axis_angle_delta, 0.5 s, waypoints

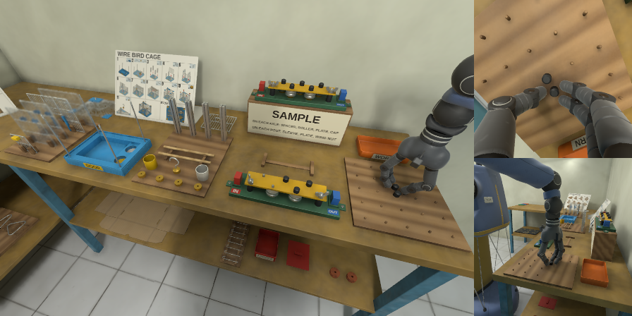R 739 -294 23, 0 1 -100, 50 87 1, 22, tips 0 -23 177, 15 22 178, -15 22 178. Camera 134 24 544, 69 27 -67, 36 -93 -1

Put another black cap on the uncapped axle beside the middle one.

position: 0.0 0.0 0.0; gripper: 0.5; thumb: 0.0 0.9 0.0; index: 0.0 -0.9 0.0; middle: 0.0 -0.9 0.0
